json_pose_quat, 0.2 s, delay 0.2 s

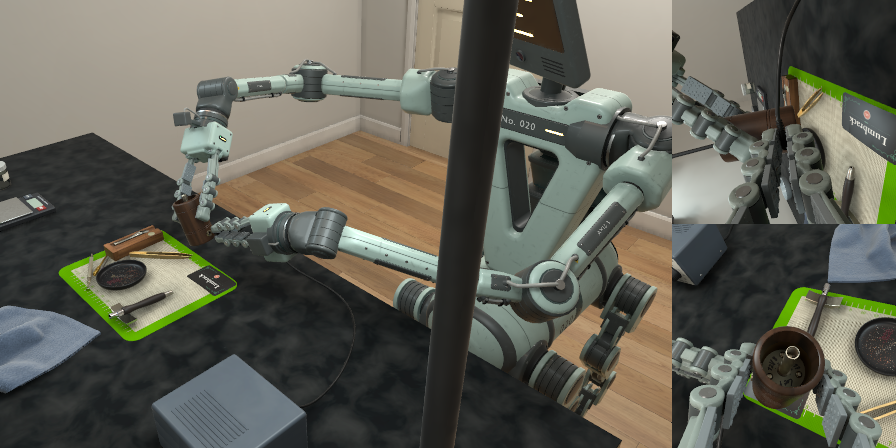R 664 -349 130, 61 43 -67, 26 -90 -34, 49. L 647 -279 109, 13 -93 -33, -12 32 -94, 6. Camera 1125 486 644, -60 -61 -51, -71 70 -1
{"right": {"position": [0.664, -0.349, 0.130], "rotation": [0.212, -0.910, -0.063, -0.350], "gripper": 0.049}, "left": {"position": [0.647, -0.279, 0.109], "rotation": [0.018, -0.089, 0.812, -0.577], "gripper": 0.006}}

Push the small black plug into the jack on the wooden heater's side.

{"right": {"position": [0.664, -0.349, 0.131], "gripper": 0.040}, "left": {"position": [0.649, -0.286, 0.107], "rotation": [0.019, -0.089, 0.812, -0.577], "gripper": 0.000}}
